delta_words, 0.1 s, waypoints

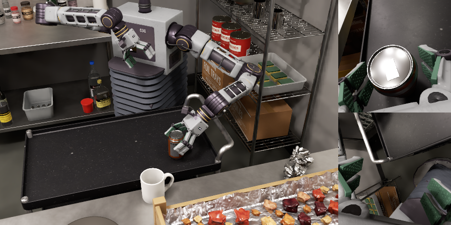R -134 739 1533, 54 83 -12, -75 54 39, 112. L 2 928 1172, -72 64 -26, -34 0 94, 92. Camera 951, -1 55 83, 100 2 0

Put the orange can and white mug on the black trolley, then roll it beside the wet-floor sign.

R right 0 L down 2 away 1 cw 1
